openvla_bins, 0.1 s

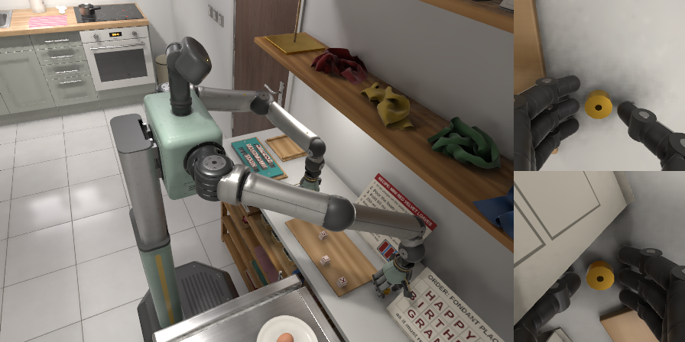R 466 418 1173, -6 75 66, -99 2 -11, 35, tips 0 -27 144, 23 26 147, 0 26 147, -23 26 147. L 214 141 1465, -7 75 65, -39 -63 68, 35, tips 0 26 144, 23 -26 146, 0 -26 146, -23 -26 146. Base. Camera 1104, 6 -75 -66

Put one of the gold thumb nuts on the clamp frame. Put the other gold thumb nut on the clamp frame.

127 128 129 128 128 128 53 128 128 128 128 126 128 128 127 128 128 128 128 128 129 129 128 128 128 57 128 128 128 128 128 128 128 129 128 128 129 128 128 128 128
